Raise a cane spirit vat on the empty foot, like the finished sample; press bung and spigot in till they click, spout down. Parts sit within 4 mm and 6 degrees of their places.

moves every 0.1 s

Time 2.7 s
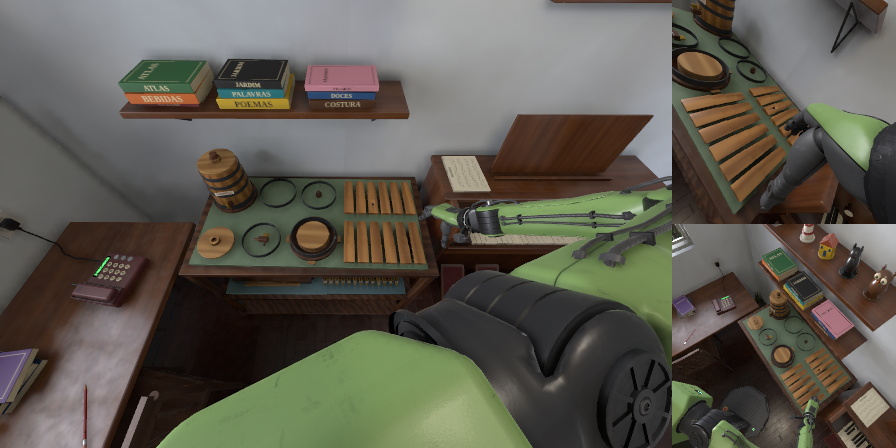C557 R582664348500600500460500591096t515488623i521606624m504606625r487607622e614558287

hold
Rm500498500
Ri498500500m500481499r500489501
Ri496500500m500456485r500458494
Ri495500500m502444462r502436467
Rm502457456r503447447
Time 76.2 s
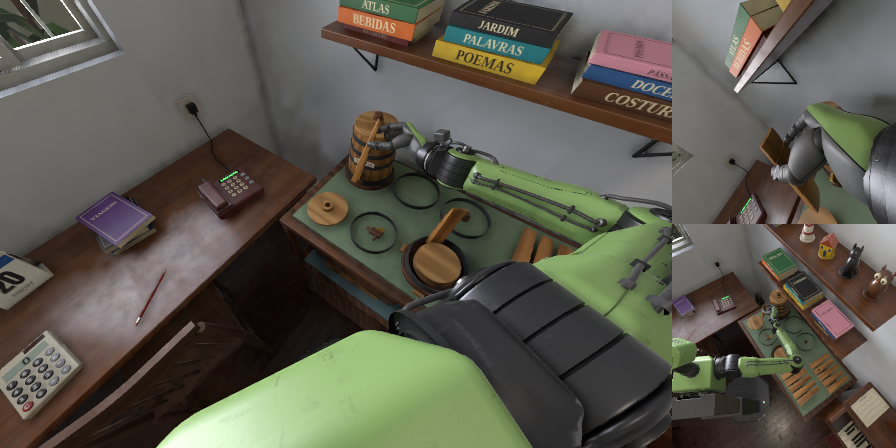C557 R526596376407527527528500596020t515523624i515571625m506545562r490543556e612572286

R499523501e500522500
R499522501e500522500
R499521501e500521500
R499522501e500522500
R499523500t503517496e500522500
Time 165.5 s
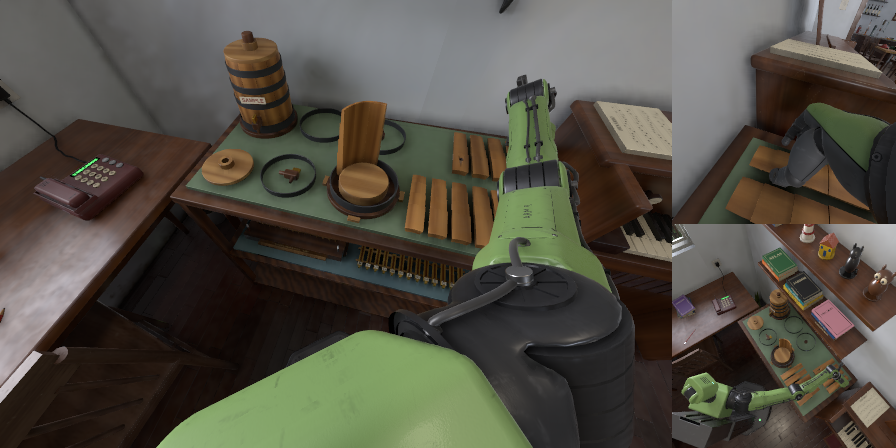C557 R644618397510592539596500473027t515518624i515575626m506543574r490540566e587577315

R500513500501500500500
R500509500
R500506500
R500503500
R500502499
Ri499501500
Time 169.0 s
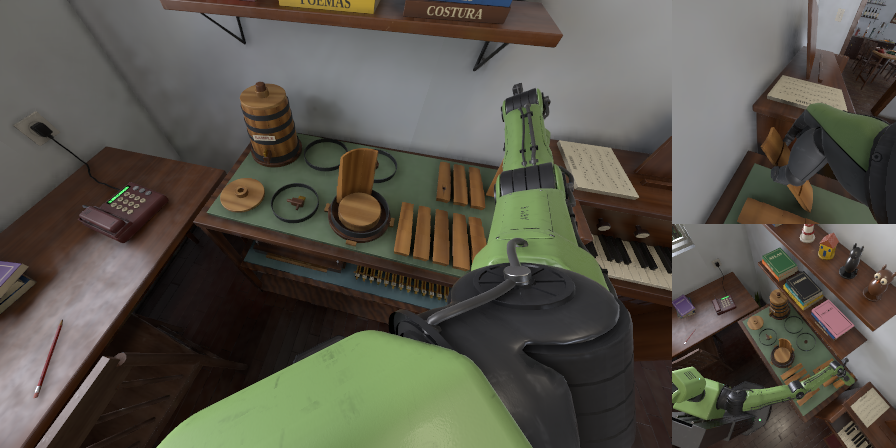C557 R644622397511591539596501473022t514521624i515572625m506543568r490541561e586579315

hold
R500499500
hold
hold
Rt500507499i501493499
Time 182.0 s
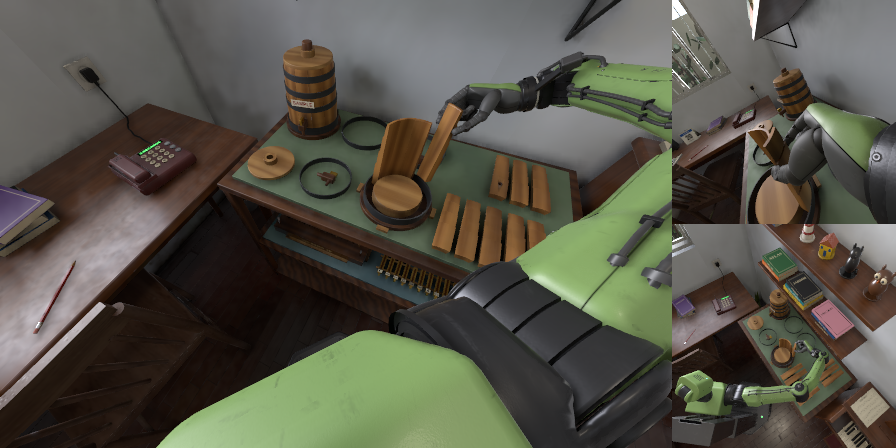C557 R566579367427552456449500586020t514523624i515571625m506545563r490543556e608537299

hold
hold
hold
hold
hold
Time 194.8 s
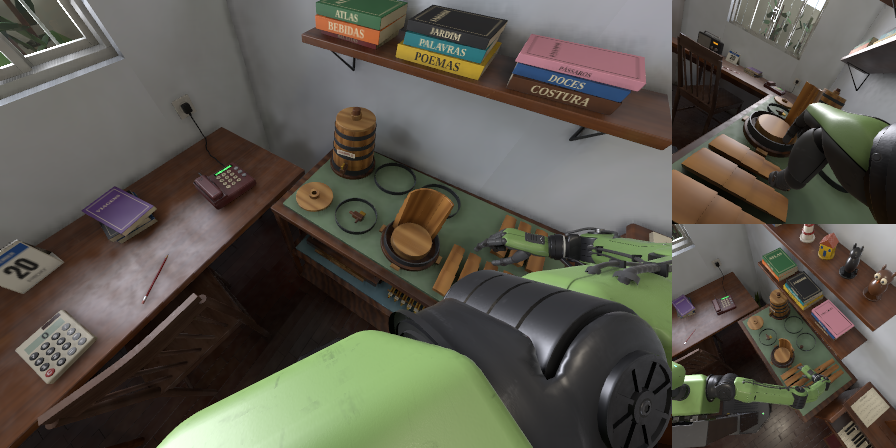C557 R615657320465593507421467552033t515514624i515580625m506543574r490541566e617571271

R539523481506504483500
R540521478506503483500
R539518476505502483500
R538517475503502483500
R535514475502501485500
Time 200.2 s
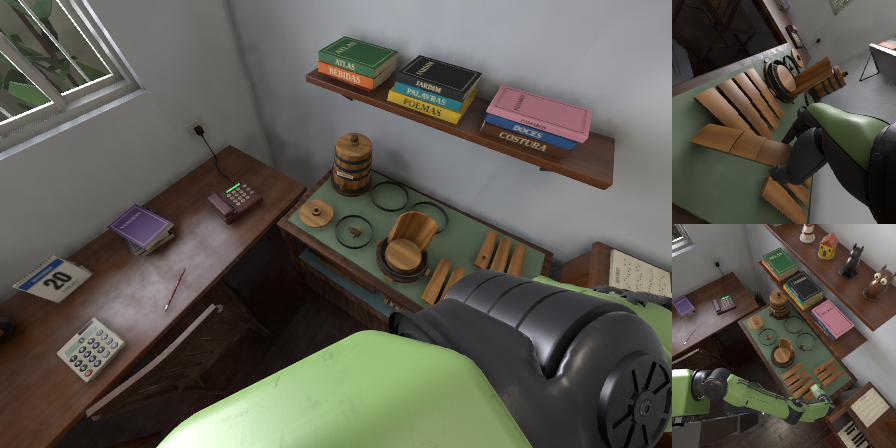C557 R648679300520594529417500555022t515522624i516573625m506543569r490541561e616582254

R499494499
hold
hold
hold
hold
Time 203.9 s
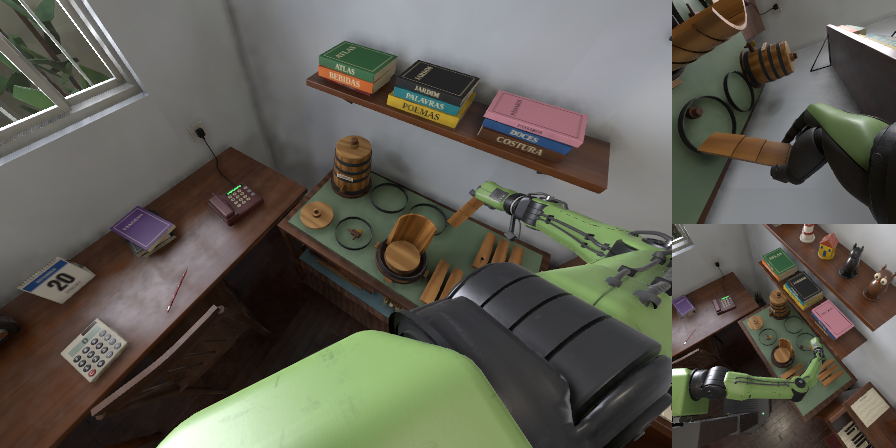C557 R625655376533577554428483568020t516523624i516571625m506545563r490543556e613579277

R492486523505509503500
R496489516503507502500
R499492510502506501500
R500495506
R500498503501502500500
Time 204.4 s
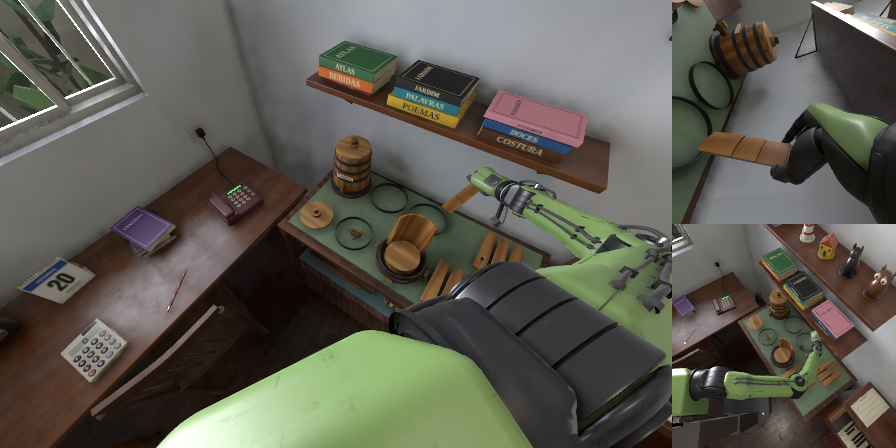C557 R623649384537576554438477575020t516523624i516571625m506545563r490543556e612580279

R500499502501501500500
hold
hold
Rt501517496
hold
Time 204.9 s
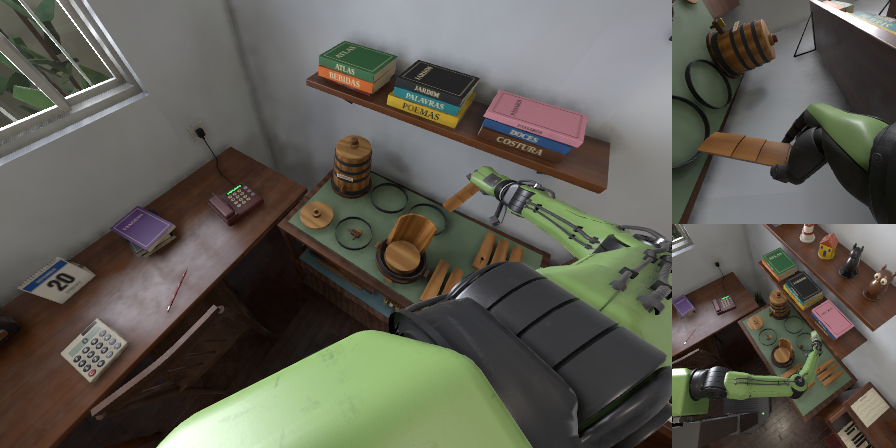C557 R623649385538575554438477575020t516523624i516571625m506545563r490543556e611581280

hold
hold
hold
B499500502
B496500508
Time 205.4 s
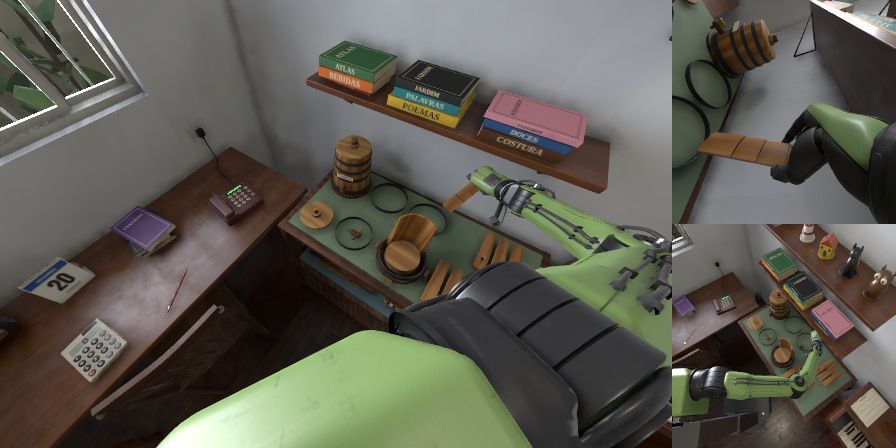C557 R623649385538575554438477575020t516523624i516571625m506545563r490543556e611581280

B492500518
B488500528
R498499499 B484499537
B480499545
B477499551
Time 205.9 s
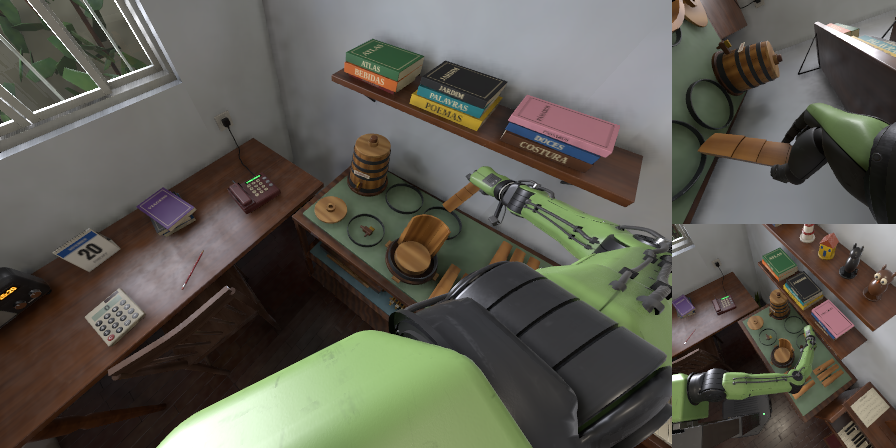C557 R623649385538575554438477575020t516523624i516571625m506545563r490543556e611581279

B474499557
R499499499 B471498565
B469498570
B467498574
R500499500 B466497576
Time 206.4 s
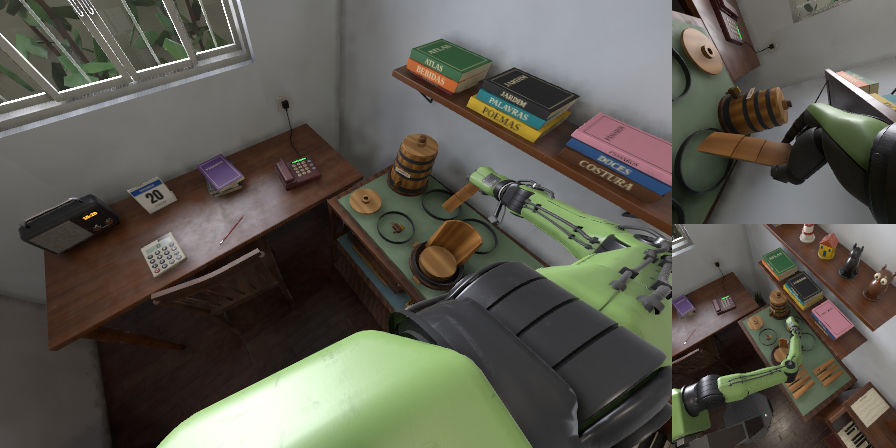C557 R623649385538575554438477575020t516523624i516571625m506545563r490543556e611581279

B465497580
B464497579
B464497578
B465497577
B466497575
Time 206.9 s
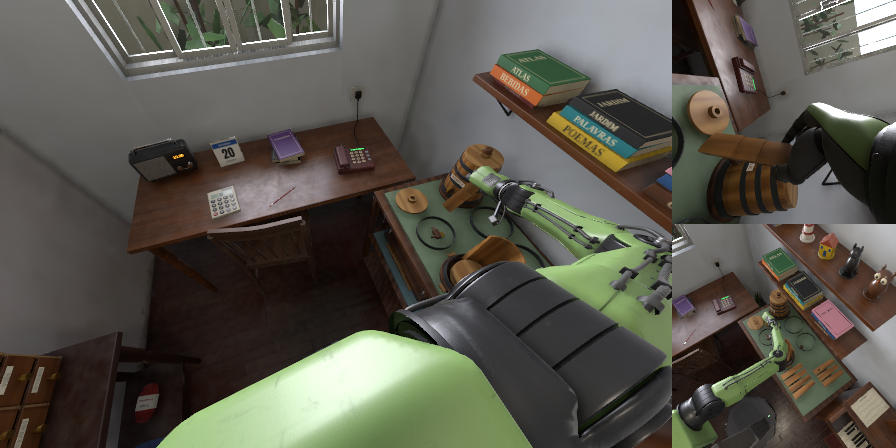C557 R623649385538575554438477575020t516523624i516571625m506545563r490543556e611581280

B468497572
B470498567
Rt500517496 B472498561
B475498556
B478498549
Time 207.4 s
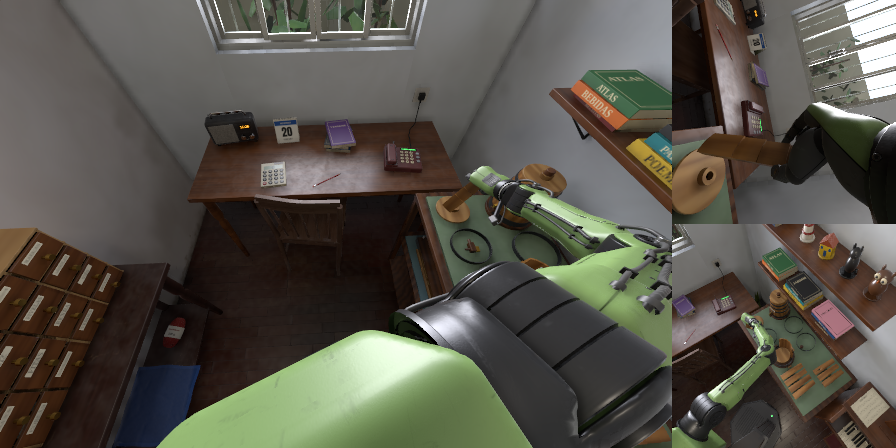C557 R623649385538575554438477575020t515523624i516571625m506545563r490543556e611581280

R500500500 B481499541
B485499532
R501500500 B489499525
R501500500 B493499517
R501500500
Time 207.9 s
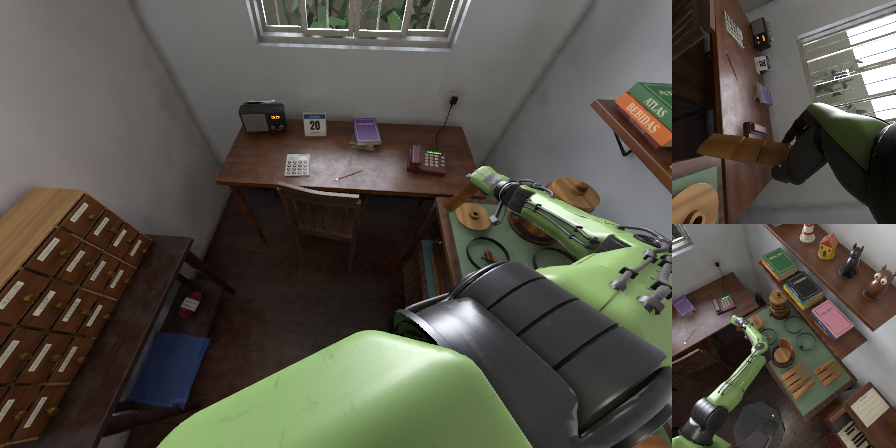C557 R623649385538575554438477575020t514523624i516572625m506545563r490543556e611581280

hold
hold
hold
hold
hold
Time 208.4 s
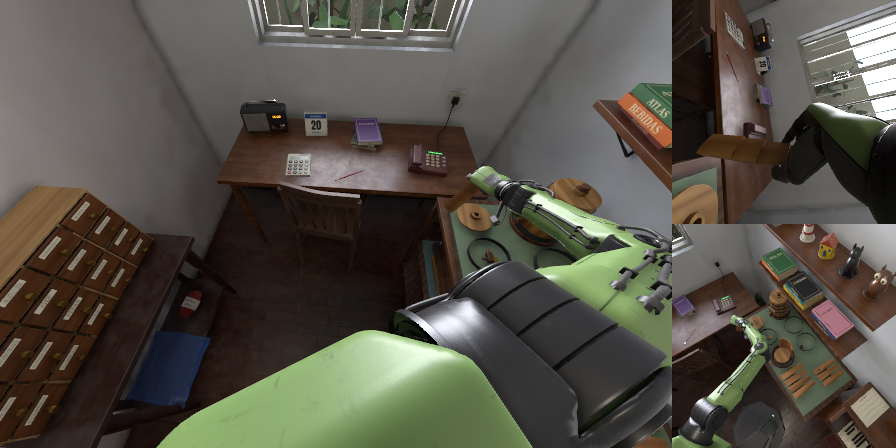C557 R624649385538575554438477575020t514523624i516572625m506545563r490543556e611581280

hold
hold
Rt503517496
hold
B500500500
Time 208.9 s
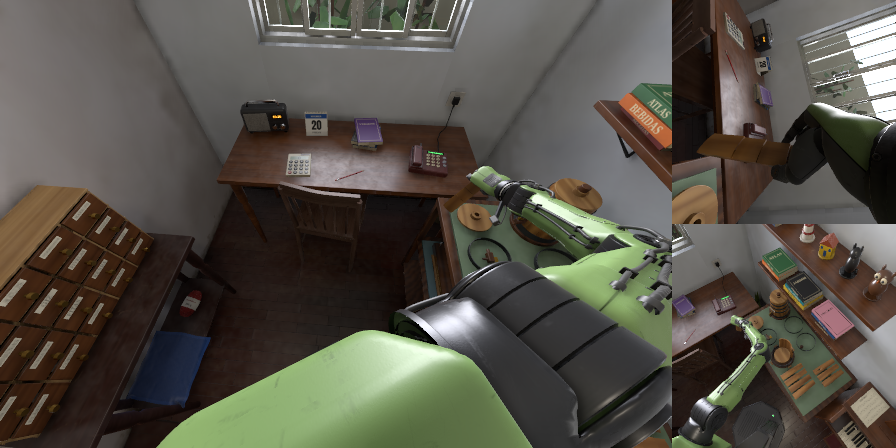C557 R624649385538575554438477575020t515523624i516571625m506545563r490543556e611581280

R500504500e500504500
R500511500e500512500
R499519500e499519500
R500524500e499525499
R500527500e498528499
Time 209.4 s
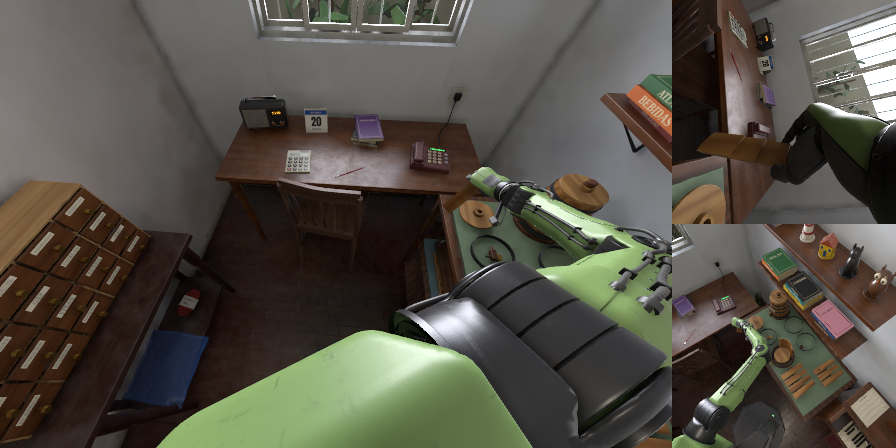C557 R623650384538575554439477575020t516523624i516571625m506545563r490543556e611582279

R500524501e498526499
R500521501e500521500
R500515501e502514502
R500507500
R499501500
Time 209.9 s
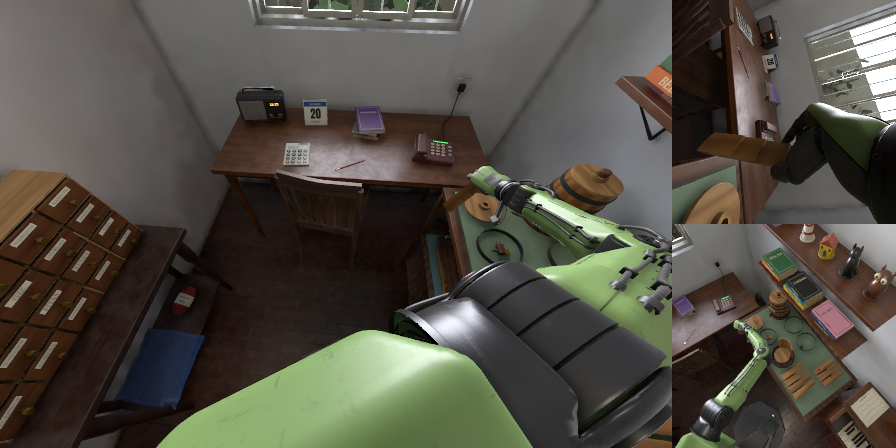C557 R624649385538575554438477575020t516523624i516571625m506545563r490543556e611581280

hold
R499500499
hold
hold
R502497503500502500500
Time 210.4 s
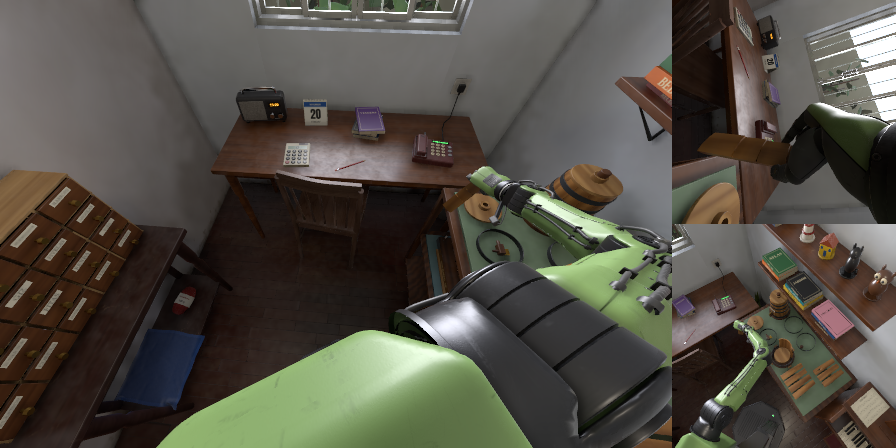C557 R624650385538575554438477575020t516523624i516571625m506545563r490543556e611581280

R506493507501506500500
R512488512502510500500t500517496
R517485514503513499500
R524484513503515498500
R530484510503517497500
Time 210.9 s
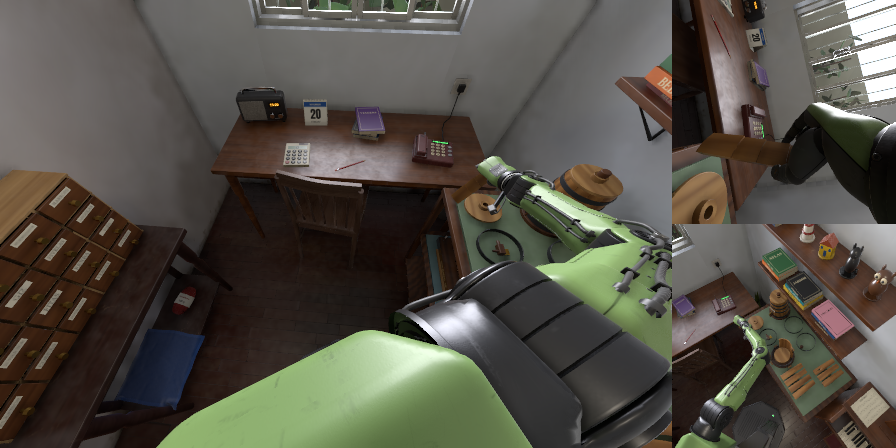C557 R632643390549573548454474585020t515523624i516571625m506545563r490543556e610581282

R534485506502518496500
R535485503502518496500
R536486500502519496500
R536486497501519497500
R535487493501518497500
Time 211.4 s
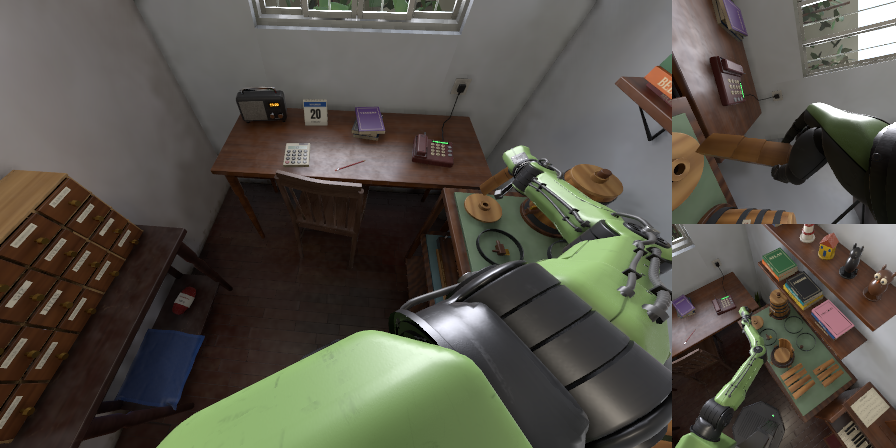C557 R652635390567568530485474595020t514523624i516572625m506545563r490543556e608581286

R535488490500518497500
R533489486500519498500
R531489484500519498500t502517496
R529488482500519498500
R526490480500519499500
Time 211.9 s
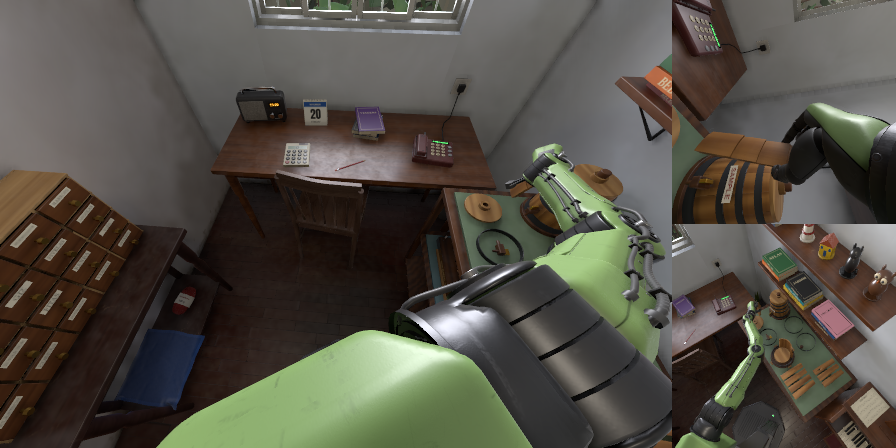C557 R671630381575566504518474595020t515523624i516571625m506545563r490543556e606581290

R523492477500518499500
R520494475500518500500
R516496474499519500500
R512499473499519501500
R508503472499519501500
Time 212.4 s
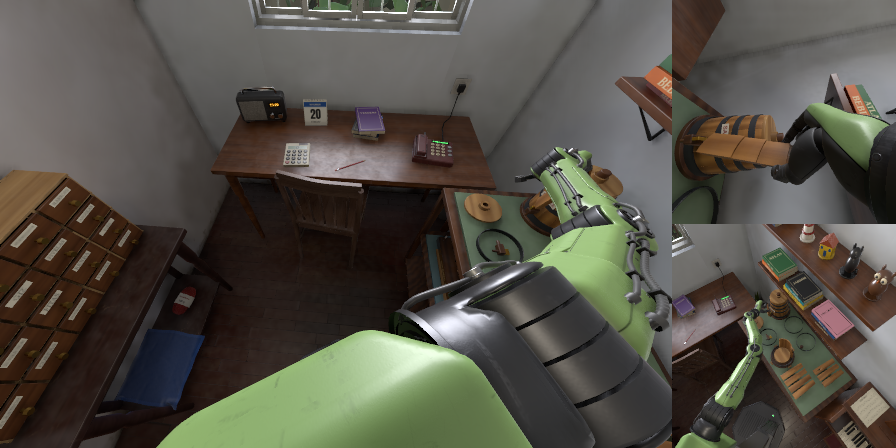C557 R681628367571566477550475583020t515523624i516571625m506545563r490543556e605581292

R505505471499519501500
R501508471498518501500
R498509471497518502500
R494510471497519502500
R490511472497519502500
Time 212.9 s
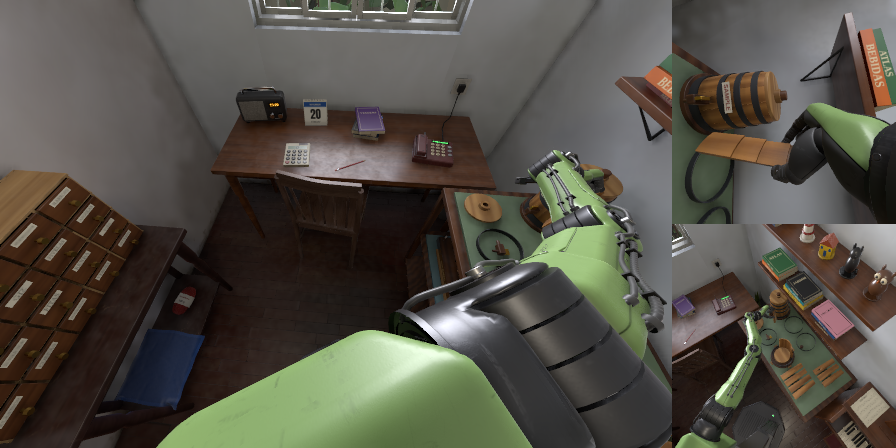C557 R681633350556567452577480561020t515523624i516571625m506545563r490543556e603583294

R488512472497518503500
R485511472496518503500
R481511473496518503500
R479512474495518503500
R476510476495518504500
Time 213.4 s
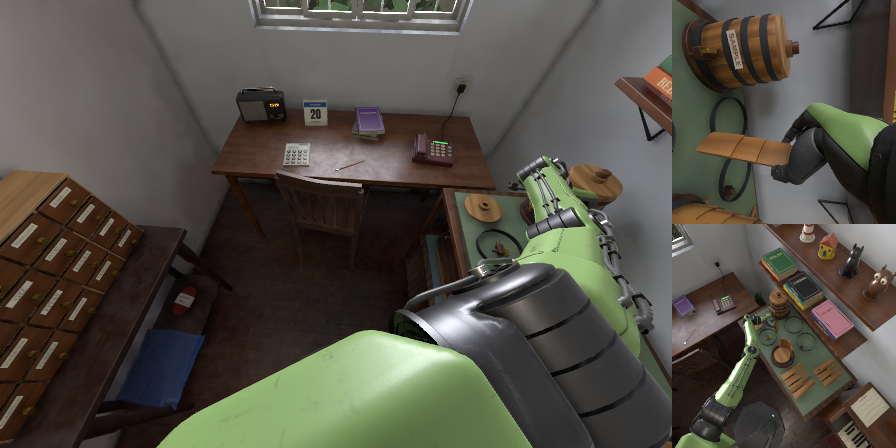C557 R671640334532566432594488532020t515523624i516571625m506545563r490543556e600587296

R474509478494518504500
R473509480494516503500
R473507483495514503500
R476504485495513503500
R480504485495511503500t503517496
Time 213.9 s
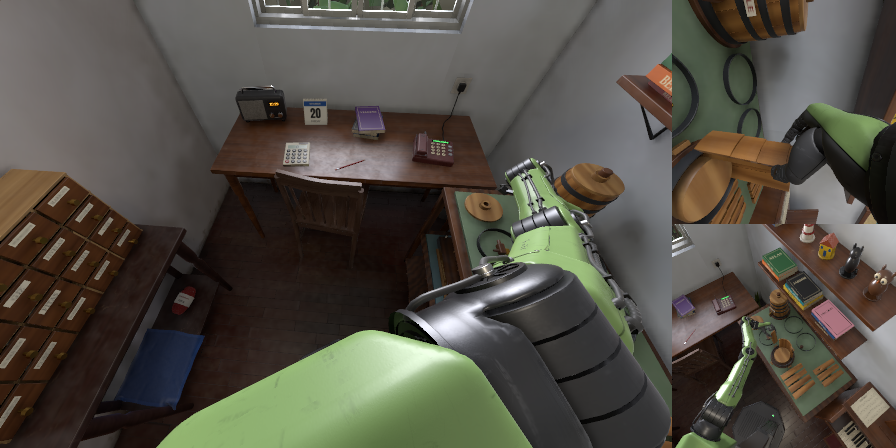C557 R656643324506560420600496505020t515523624i516571625m506545563r490543556e595590299

R490502486496508502500
R499502486497505501500
R502502488498503500500
R501502493499502500500
R500501497
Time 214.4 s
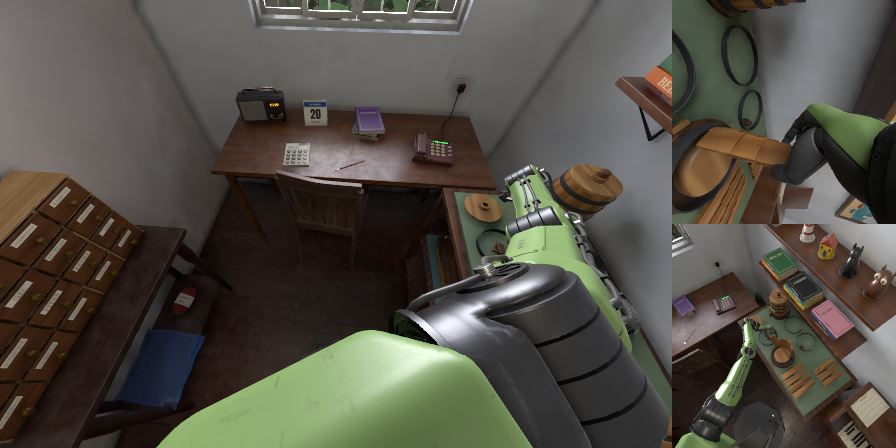C557 R654646317497556417600498495020t517523624i516571625m506545563r490543556e594591300

hold
Rt500517496
hold
hold
hold
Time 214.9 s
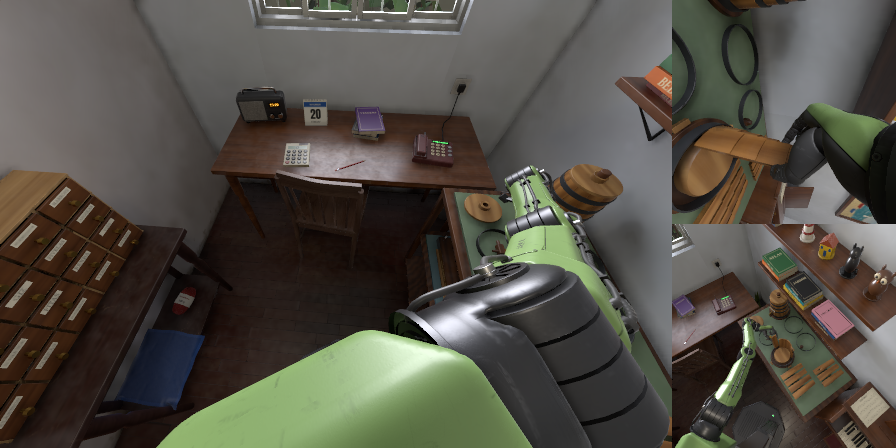C557 R654646317497556417600498495020t516523624i516571625m506545563r490543556e594591300

hold
hold
hold
R500500499499500501500
hold
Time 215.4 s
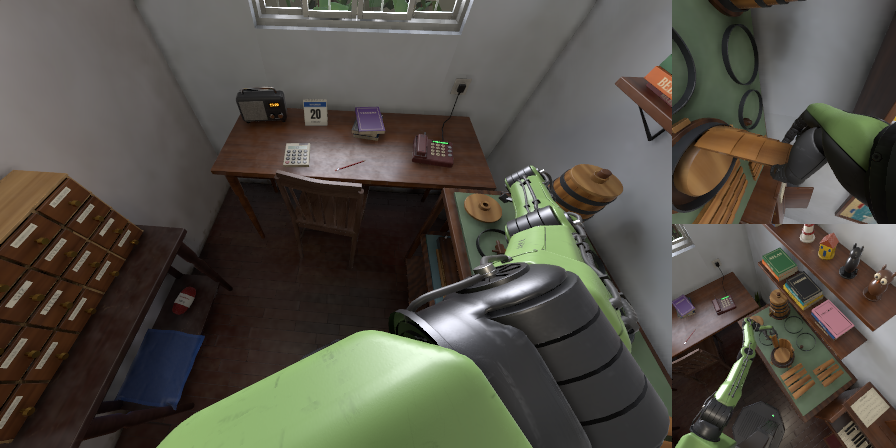C557 R654646317497555417600498495020t516523624i516571625m506545563r490543556e594591300

R499500499499500502500
R499500499499500502500
R499500499499500502500
R499501499499500502500
R500503499
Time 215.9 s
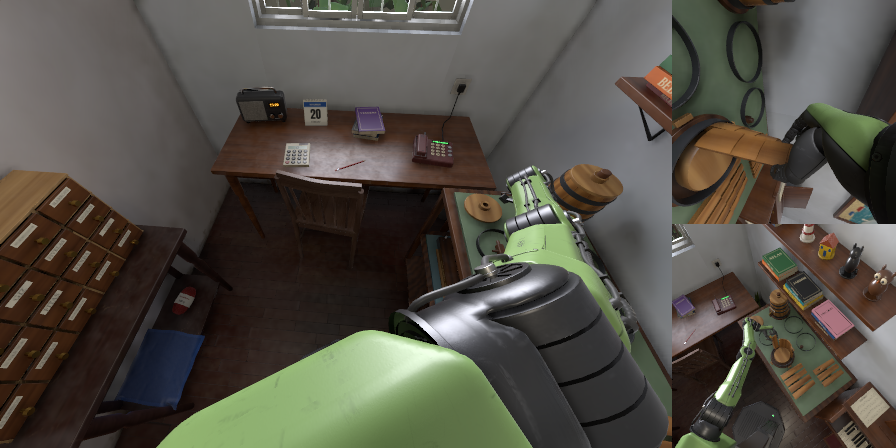C557 R653646316495554416600502495020t516523624i516571625m506545563r490543556e594590301

R500504498500500500500
R501504498501500500500
R500505498502501500500
R500505498
R501504498502501499500
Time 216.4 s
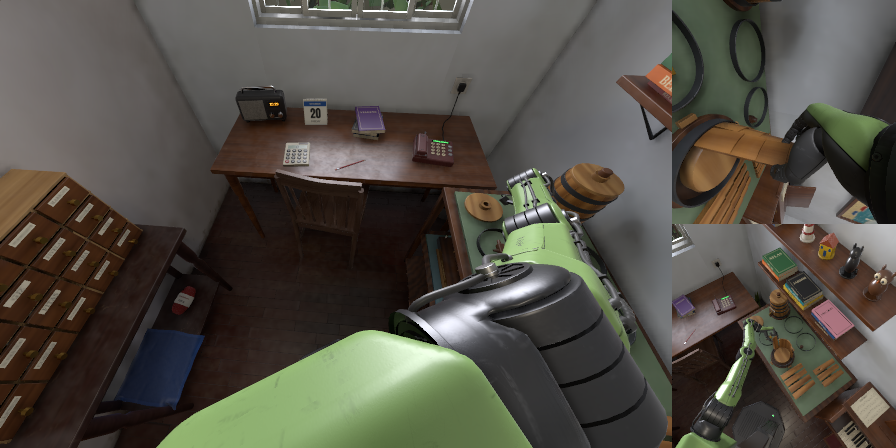C557 R654648315494555417600502494020t516523624i516571625m506545563r490543556e593591301

R501504498502501499500t500517496
R501504497502501500500
R500505497502501500500
R500505498
R500505499501500500500
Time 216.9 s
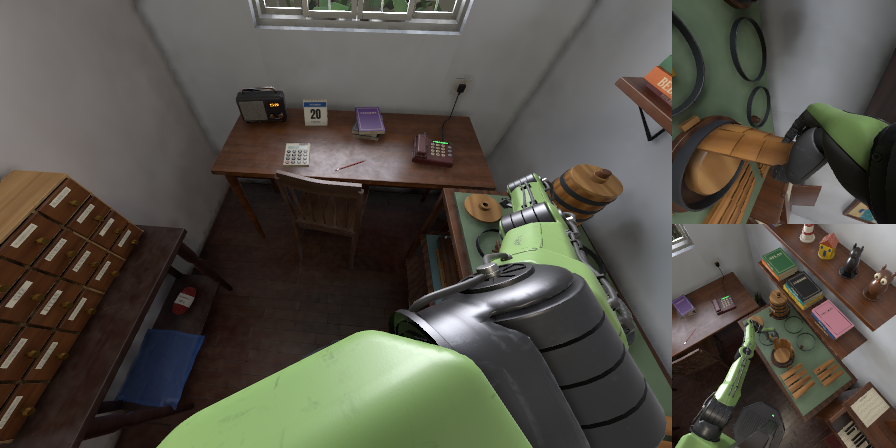C557 R654652314493558419600502492020t515523624i516571625m506545563r490543556e592591302

hold
hold
hold
hold
hold
hold
R500499499
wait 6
R500500500
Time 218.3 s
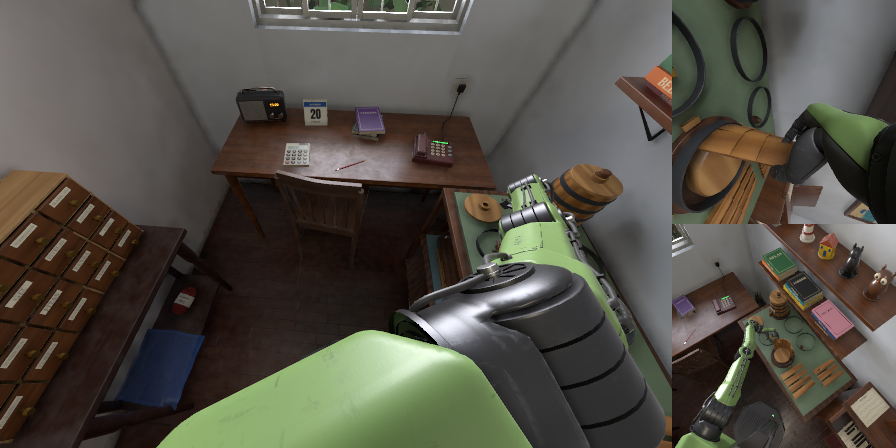C557 R654652314493558419600502492020t515523624i516571625m506545563r490543556e592591302

R501500499
R502499499
R502499499500500499500
hold
hold
R499500501
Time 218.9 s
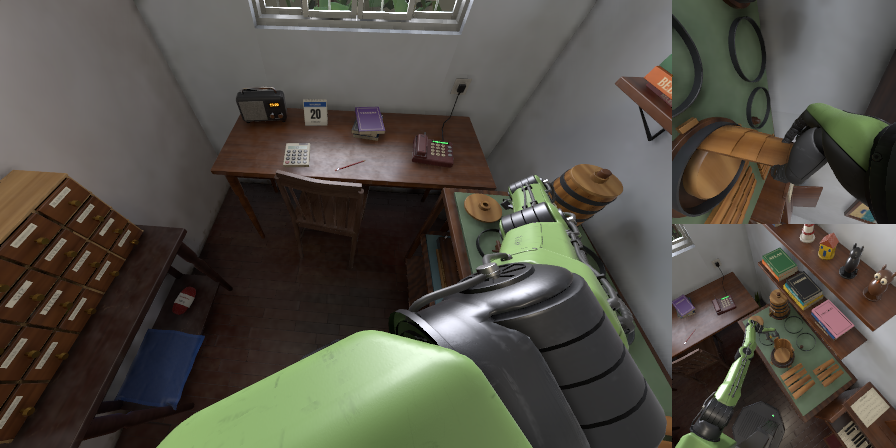C557 R655652314493558419600501492020t515523624i516571625m506545563r490543556e592591302

R498500501
R497500501
R497499501500501501500
R498499500
hold
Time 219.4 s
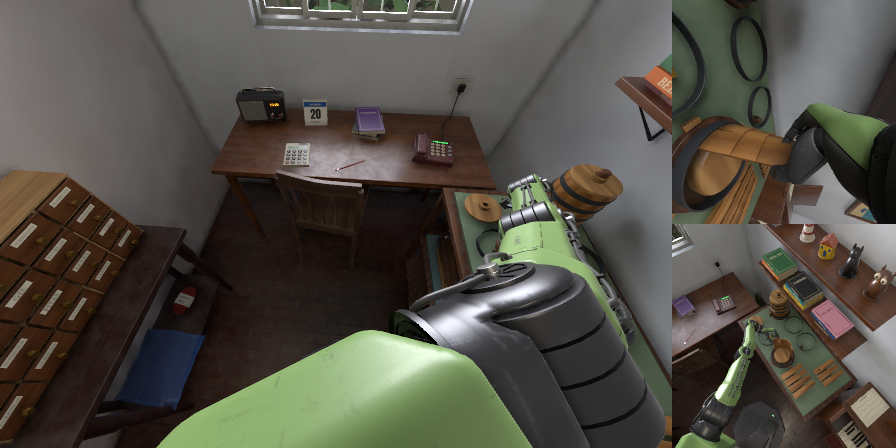C557 R654652314492558419600502492020t515523624i516571625m506545563r490543556e592591302

hold
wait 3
R501500500
R502500499
R503499499500499499500
R503499499
